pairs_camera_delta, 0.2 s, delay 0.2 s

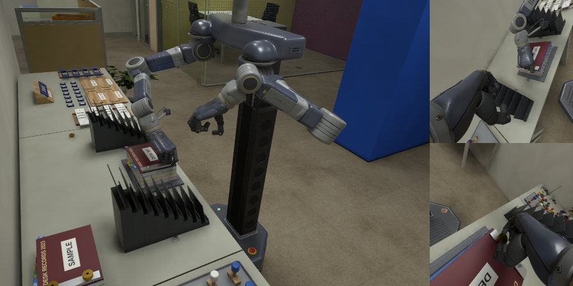R -191 81 1247, -6 86 50, 78 36 -52, 10, tips 18 29 107, 18 63 108, 6 46 62, -10 43 56, -22 42 51. L -30 -26 1008, -7 86 50, 99 12 -7, 23, tips 17 -20 106, 17 -73 108, 6 -43 74, -10 -40 66, -21 -39 60. Base. Camera 795, 6 -87 -49

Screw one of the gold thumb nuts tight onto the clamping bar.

R: position x=+0 y=-1 z=+2 rotation rx=-2.2 ry=+30.3 rz=+17.7 grip=-10 thumb thumb_x=+1 thumb_y=+5 thumb_z=-2 index index_x=+1 index_y=-7 index_z=-3 middle middle_x=+0 middle_y=+0 middle_z=+0 ring ring_x=+0 ring_y=+0 ring_z=+0 little little_x=+0 little_y=+0 little_z=+0 | L: position x=+0 y=+0 z=+0 grip=+1 thumb thumb_x=-1 thumb_y=+0 thumb_z=+0 index index_x=+0 index_y=+0 index_z=+0 middle middle_x=+0 middle_y=+0 middle_z=-1 ring ring_x=+0 ring_y=+0 ring_z=+0 little little_x=+0 little_y=+0 little_z=+0 | base forward=+0 left=+0 turn_left=+0.0
